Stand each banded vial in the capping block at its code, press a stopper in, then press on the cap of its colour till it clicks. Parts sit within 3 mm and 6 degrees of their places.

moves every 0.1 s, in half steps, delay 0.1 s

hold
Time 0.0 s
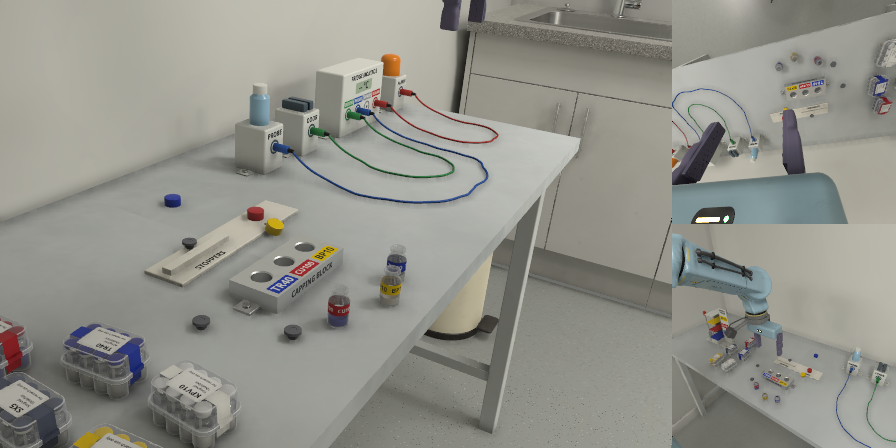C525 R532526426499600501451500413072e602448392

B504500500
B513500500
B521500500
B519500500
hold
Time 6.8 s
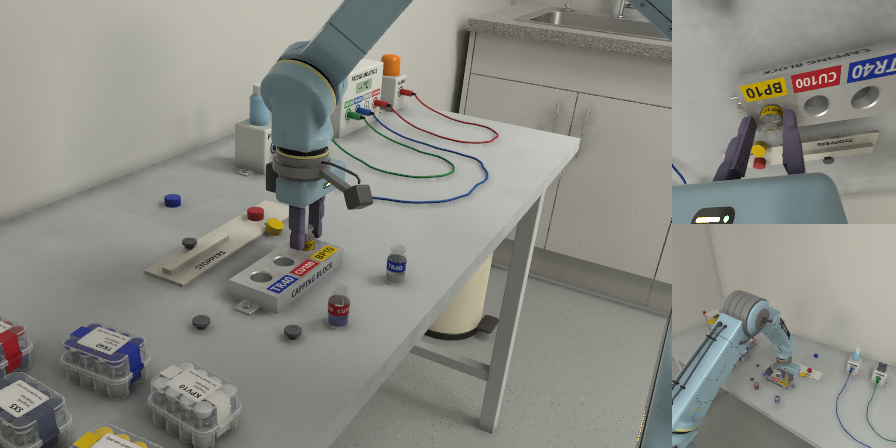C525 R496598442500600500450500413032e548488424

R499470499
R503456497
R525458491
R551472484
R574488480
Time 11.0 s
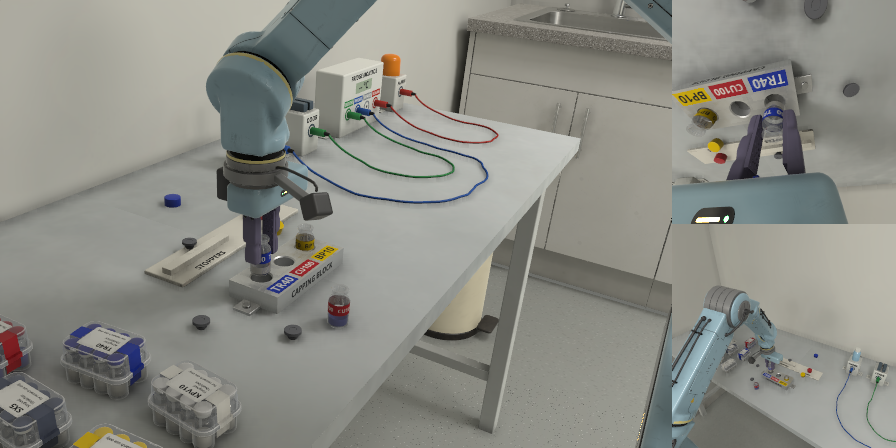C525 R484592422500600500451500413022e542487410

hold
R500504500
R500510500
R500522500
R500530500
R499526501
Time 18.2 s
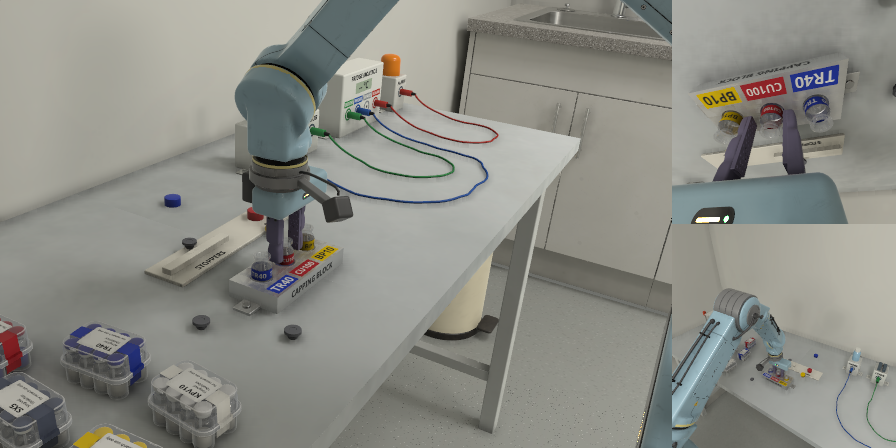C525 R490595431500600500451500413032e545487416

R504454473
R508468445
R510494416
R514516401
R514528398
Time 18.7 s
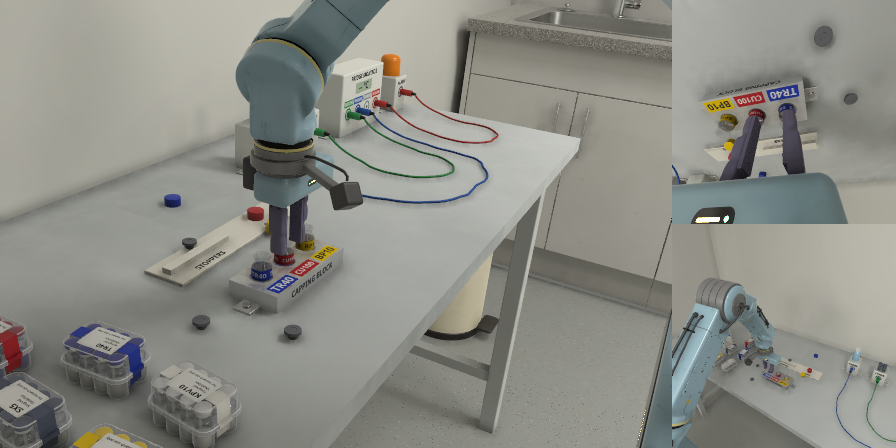C525 R492590415500600500451500413027e547480406

R514534406
R509538432
R505536460
R502522483
hold
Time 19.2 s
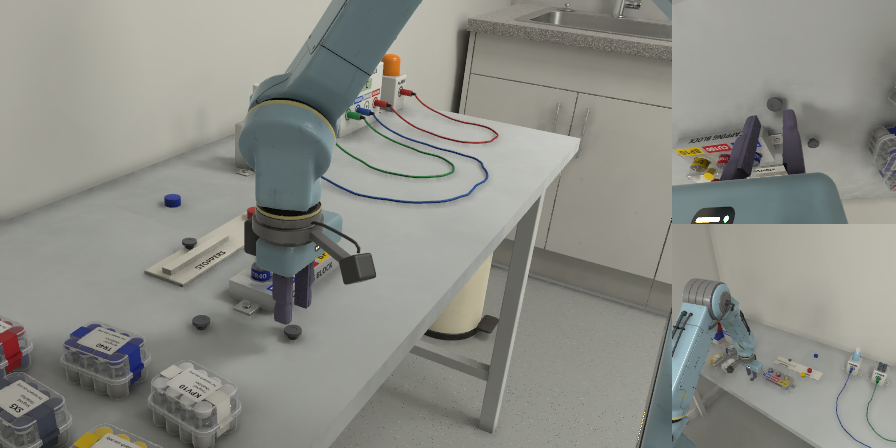C525 R494598399500600500450500413027e542482397

hold
hold
hold
R501512501
R503524503
R503524503
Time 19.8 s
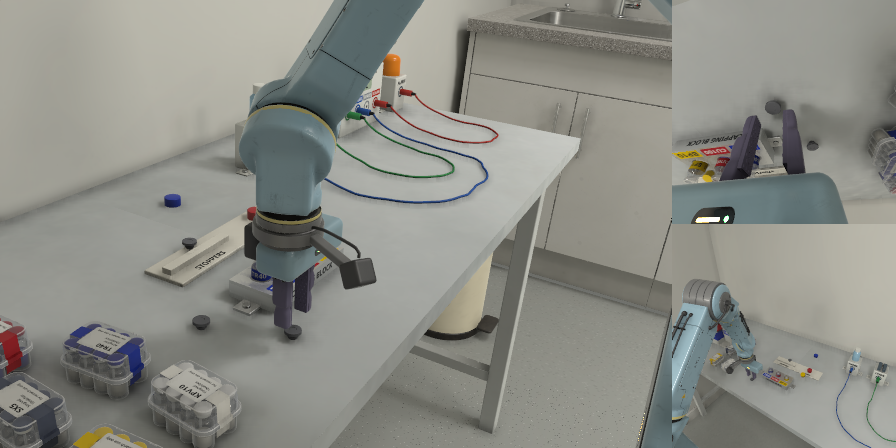C525 R494600399500600500450500413027e541483397

R501514501500500500473
R501506501
hold
hold
hold
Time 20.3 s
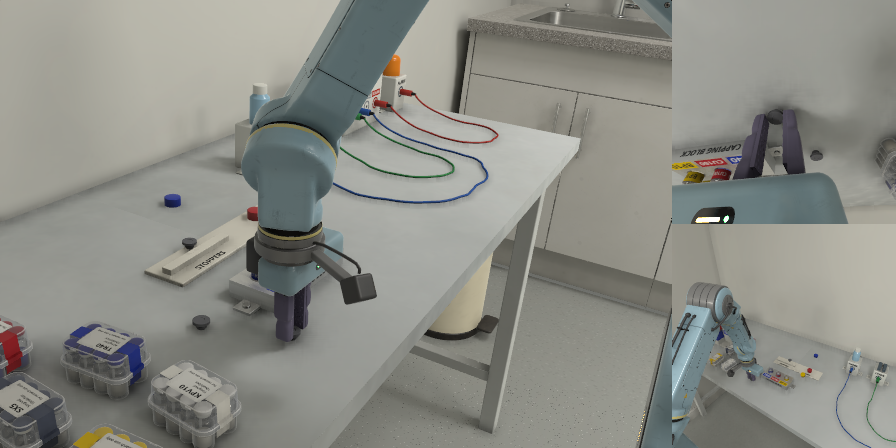C525 R495603400500600500450500413017e540485398

hold
R500490500
R499476504
R493462519
R483456536
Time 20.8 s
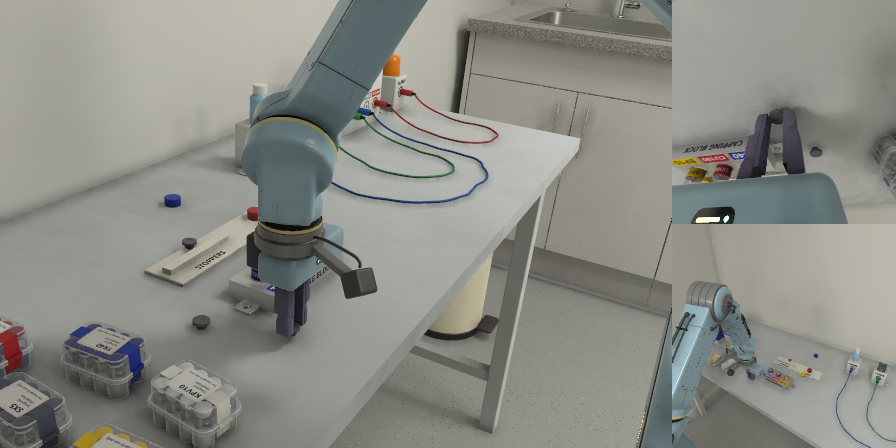C525 R495599400500600500451500413015e542482398

R473454554
R468454569e517498543
R468460572
R468470569
R476492549
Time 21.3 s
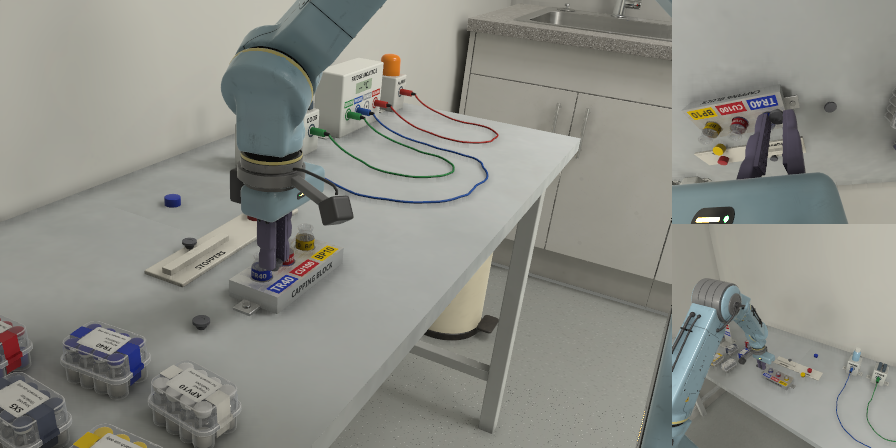C525 R487588417500600500450500413015e546482408

R487510531
R495512514
R497504503
hold
hold
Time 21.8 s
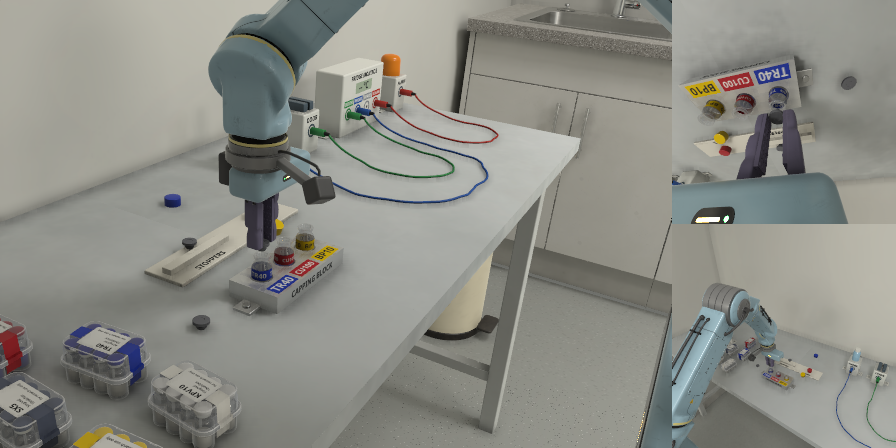C525 R484588422500600500450500413015e544484410

hold
R500504500
R499508501
R499512501
R500516500
R500520500
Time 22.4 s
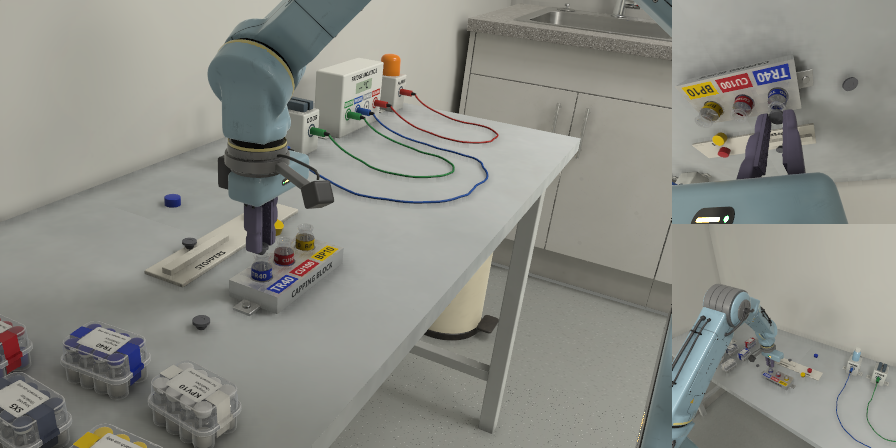C525 R484590423500600500450500413015e543486411

R500520500
R501524501
R501532501
R501534501
R501528501
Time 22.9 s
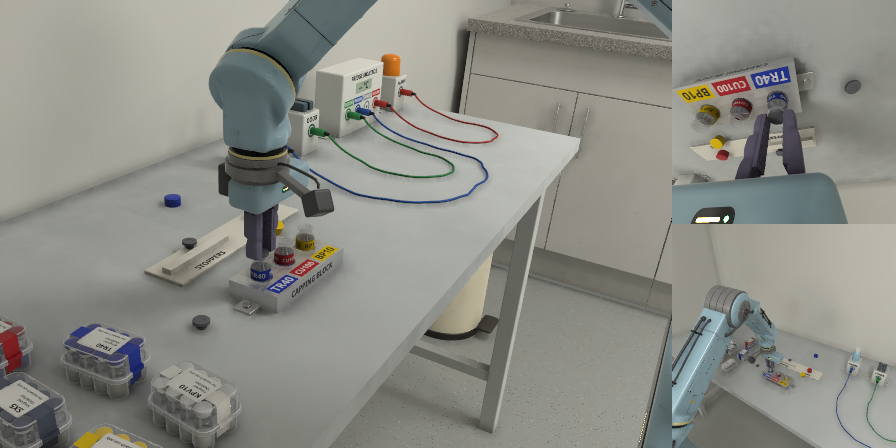C525 R484592422500600501451500413017e543486411

R501518501
R501506501
R501496501
R500488503
R501488501
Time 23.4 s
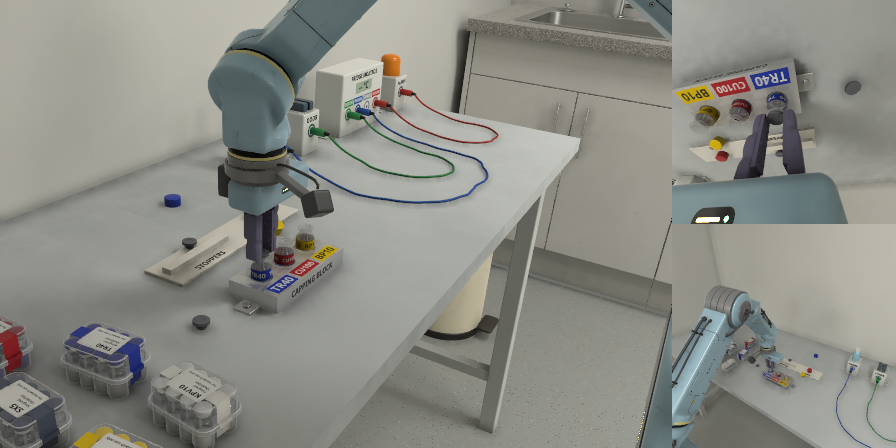C525 R484591422500600500450500413017e543486411

hold
hold
hold
hold
R500508500
R500514500500500500510
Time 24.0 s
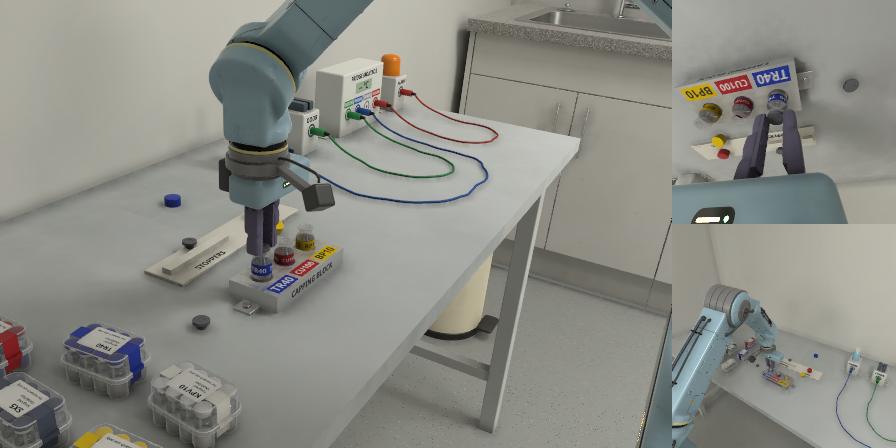C525 R484591422500600500450500413017e544486411

hold
R500502500
hold
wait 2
R499498499
R499494499
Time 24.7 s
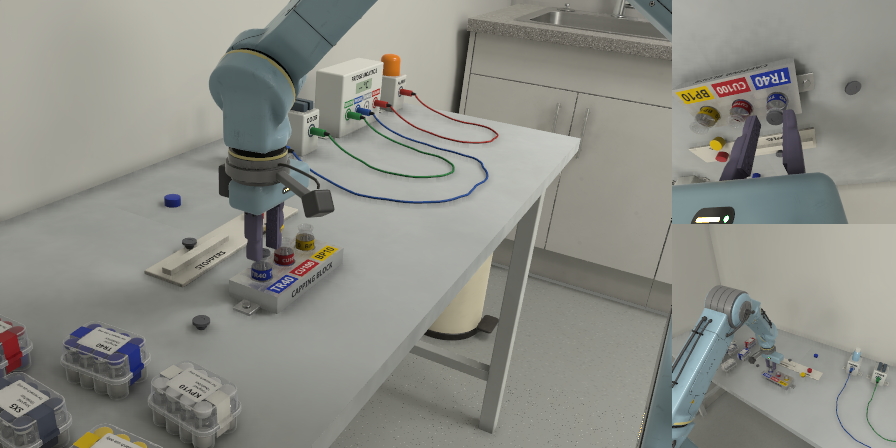C525 R484592422500600500450500413027e543486411

R499492499
R497490497
R487480482
R474476464
R459492442
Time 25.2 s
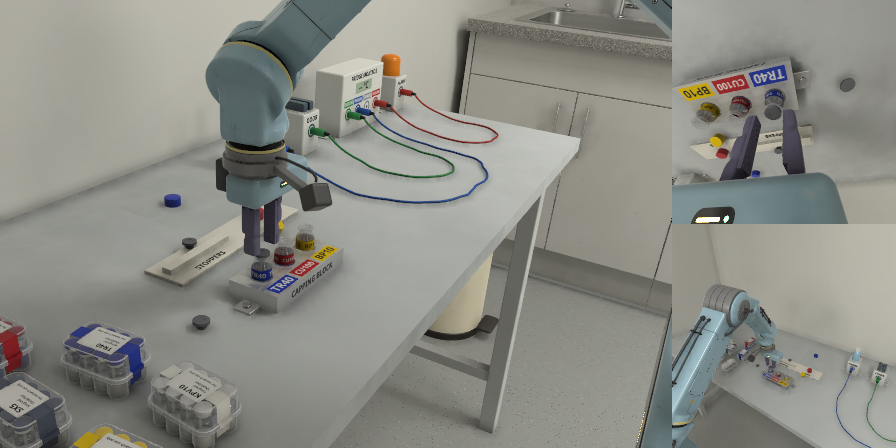C525 R482588420500600500450500413028e543485408

R450518431
R450536431
R457544440
R471544461
R485538481
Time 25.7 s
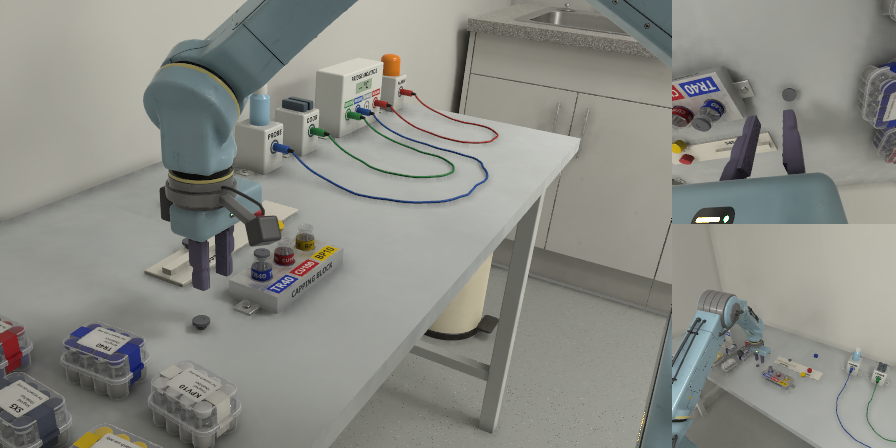C525 R470595403500600500451500413027e533495399

R494522494
hold
hold
hold
hold
R503510500
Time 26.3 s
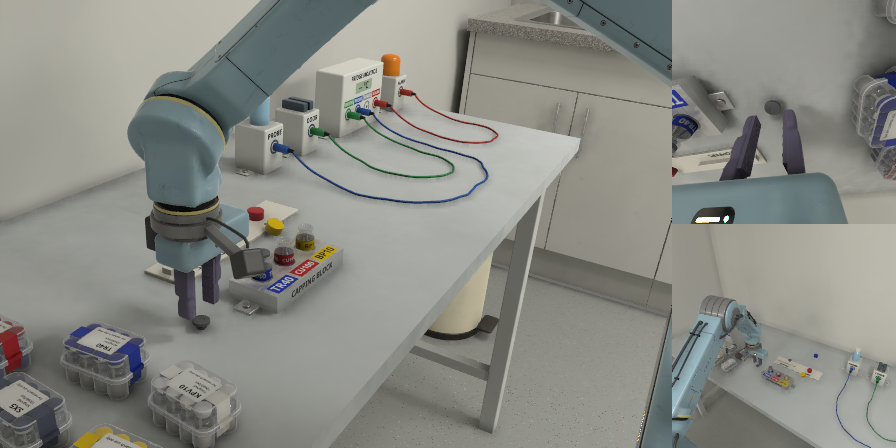C525 R469599402500600500450500413027e532497398

R504520501
R504522501
R501514501500500500473
R501508501
hold
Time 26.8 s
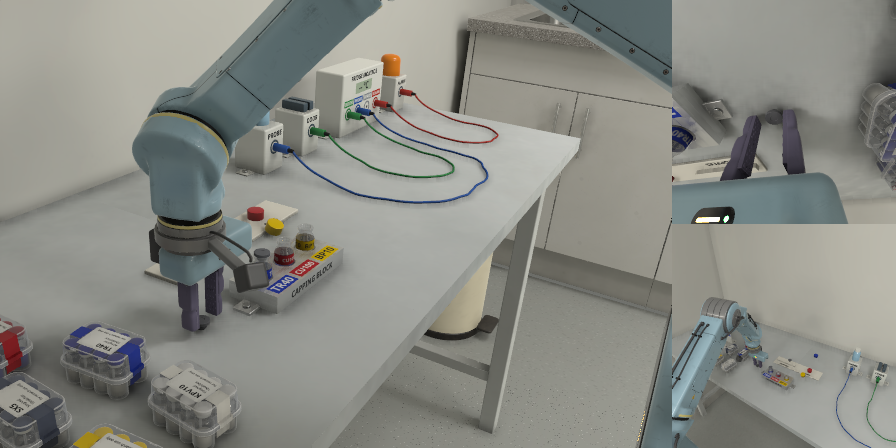C525 R470603402500600500450500413019e531499399

R501500501
hold
hold
hold
R500488500
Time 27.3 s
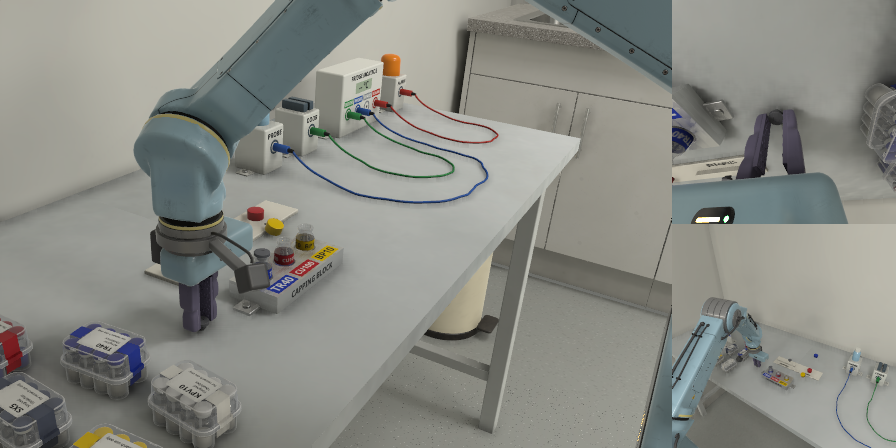C525 R470603402500600500450500413016e531499399

R500474503
R507454513
R515442525
R531440546
R544450567
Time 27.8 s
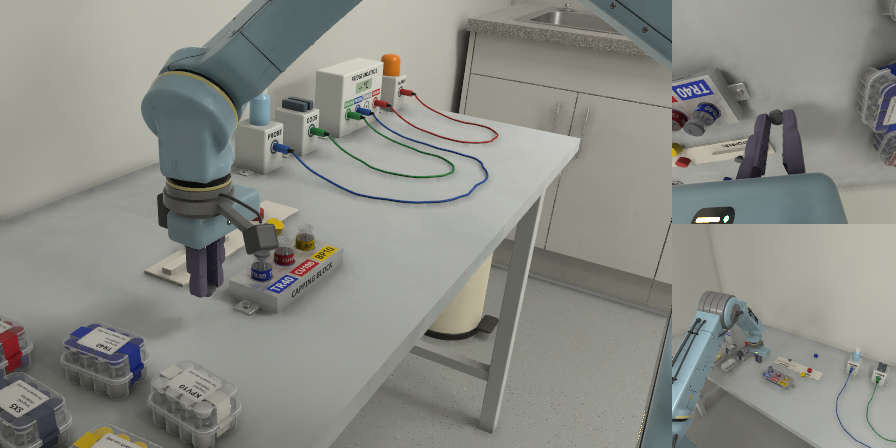C525 R474591408500600500451500413016e537490401

R553460581
R555470582
R552484579e540476551
R549498576
R534518551
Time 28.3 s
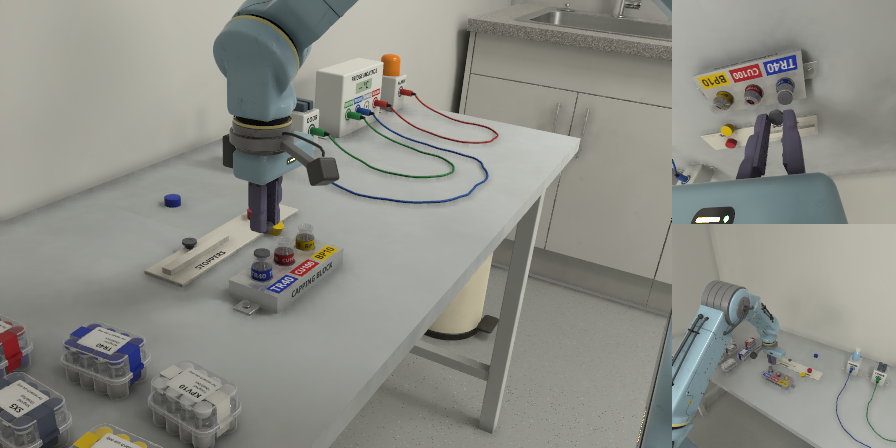C525 R488584429500600500450500413016e548482414

R519530526
R507524510
hold
hold
hold
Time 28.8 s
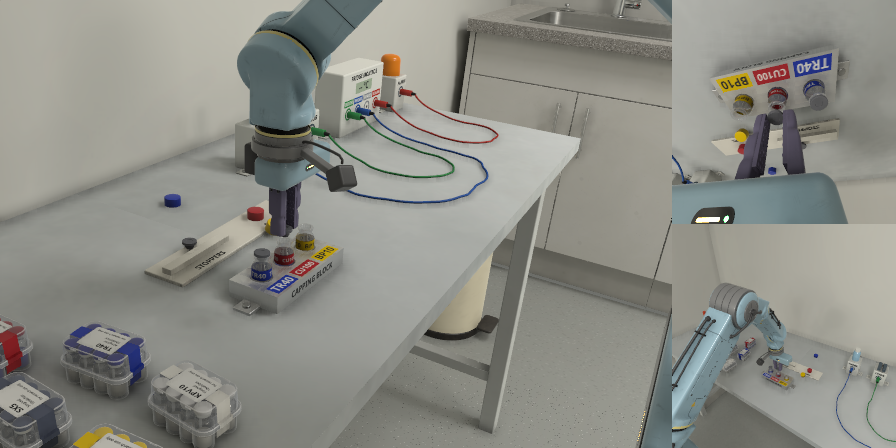C525 R490589433500600500450500413017e548483417

hold
R500502500
R500506500
R501512501
R500516500
R500520500
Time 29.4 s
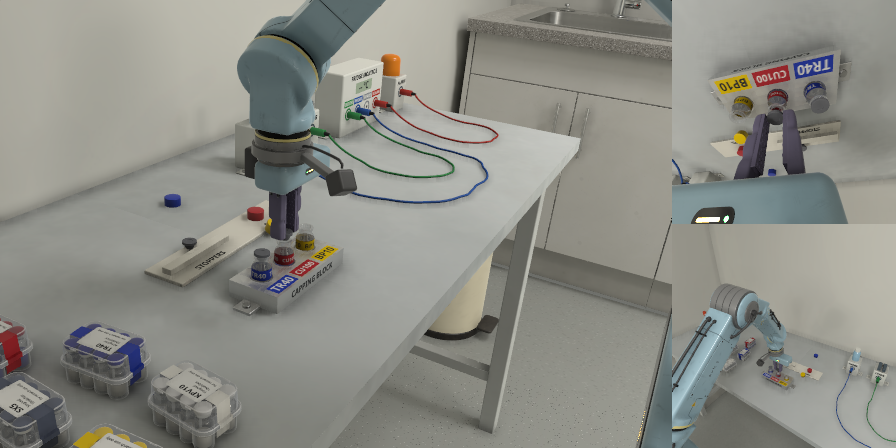C525 R490591433500600500450500413017e547484417

R500522500
R500522500
R500528500
R500530500
R500528500
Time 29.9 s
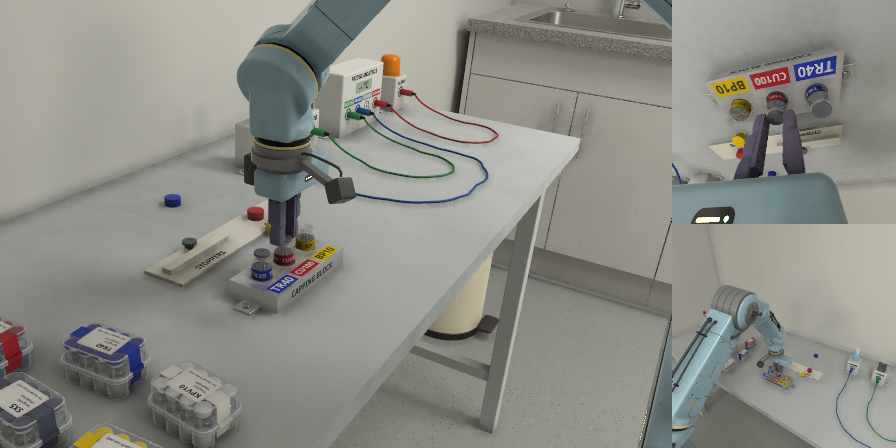C525 R490592433500600501450501413017e546485417

R500518500
R500506500
R500496500
R500488500
hold
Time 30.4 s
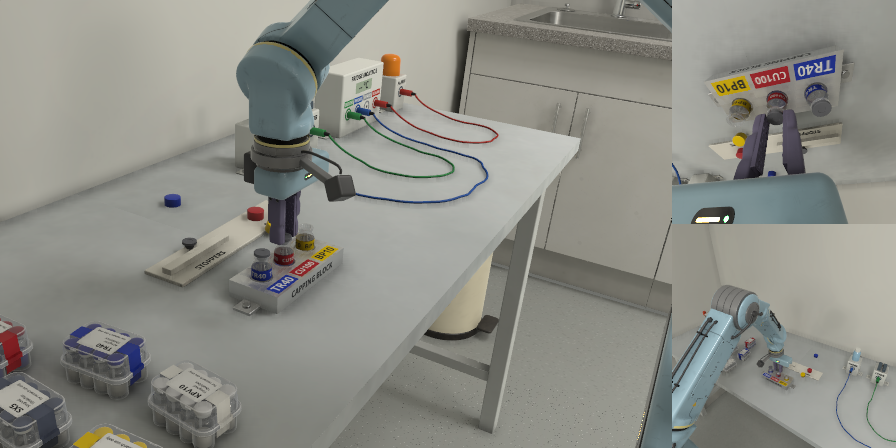C525 R490591433500600500450500413017e547485417

R500496500
hold
hold
hold
R500494500
R500488500
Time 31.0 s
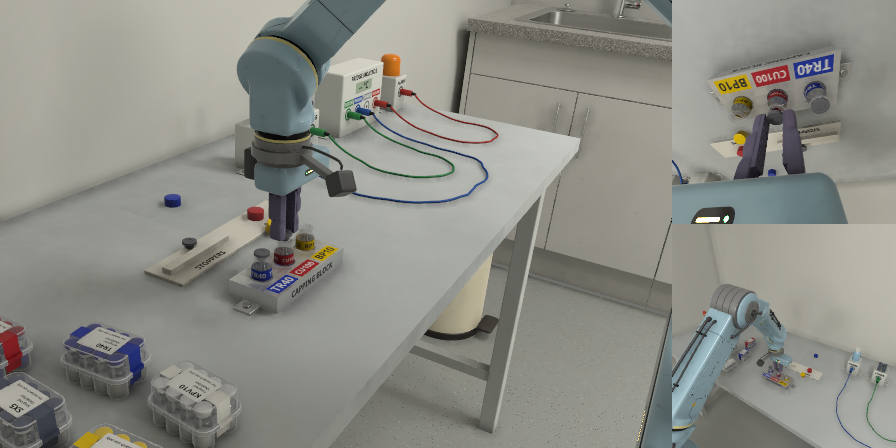C525 R490590433500600500450500413017e548484417

R500490500
R500496500
hold
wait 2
R500504500
R500508500
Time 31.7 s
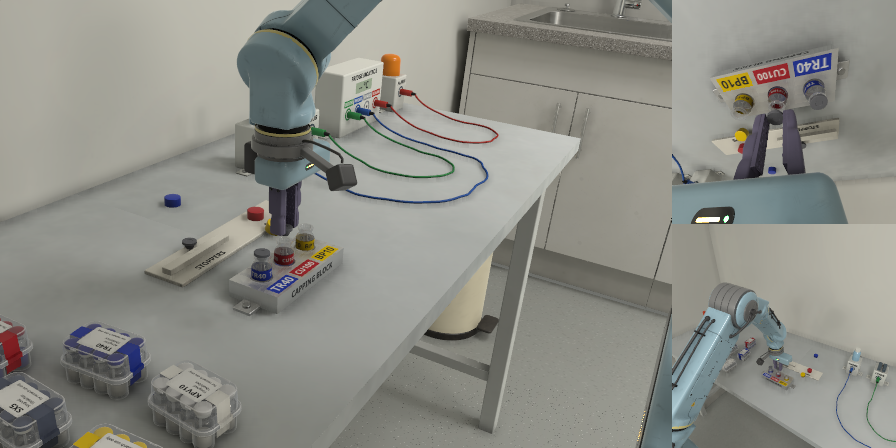C525 R490589433500600500450500413017e548483417

R500514500
R500516500
R500520500
R500524500
R500528500
